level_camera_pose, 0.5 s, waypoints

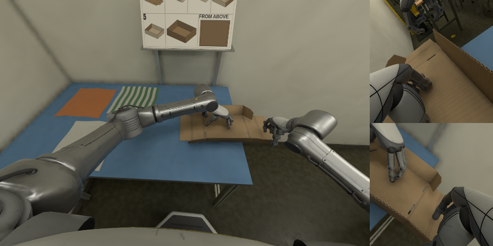R 391 539 367, 0 100 -5, 1 5 100, 28, tips 15 20 122, 17 81 123, 6 47 80, -11 43 72. L 183 593 476, -4 100 1, -100 -4 0, 104, tips 9 10 133, 25 -113 135, 6 -113 136, -11 -113 132. Base. Head 5 50. Camera 1414, 0 77 64, 100 0 0
R598635342500600495501505600028t500500500i500500500m500500500r500500500 L546648369496600501400496500104t500500500i500500500m500500500r500500500 B500500500 E500500

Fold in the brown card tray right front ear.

R597638324500600495501505600028i500499500r500500499 L545650369493600500400493499104m499498500 B500499500
